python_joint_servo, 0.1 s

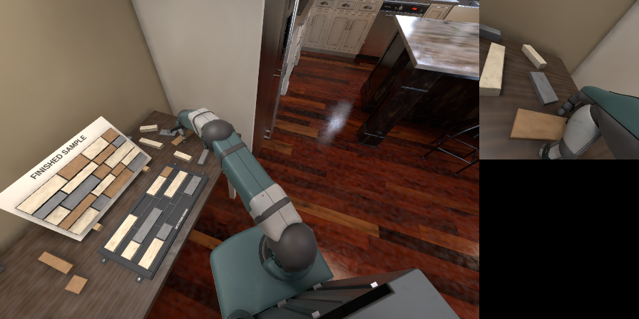R joints -15 69 52 21 10, 800 216 837, -1 11 -99, 99 11 0, 40, tips 15 8 124, 15 84 125, 7 43 74. Torso joints 629. Base. Camera 10 148 1573, 57 -20 -80, -33 -94 0
arm.servo_j([-0.257, 1.212, 0.912, 0.362, 0.178])
arm.gripper.move(0.040)
arm.move_thumb(0.015, 0.008, 0.124)
arm.move_index(0.015, 0.084, 0.125)
arm.move_middle(0.007, 0.043, 0.074)
torso.move(0.629)
base.move(0.000, 0.000, 0.000)

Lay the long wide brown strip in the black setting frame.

arm.servo_j([-0.265, 1.222, 0.882, 0.387, 0.012])
arm.gripper.move(0.035)
arm.move_thumb(0.015, 0.012, 0.124)
arm.move_index(0.015, 0.080, 0.125)
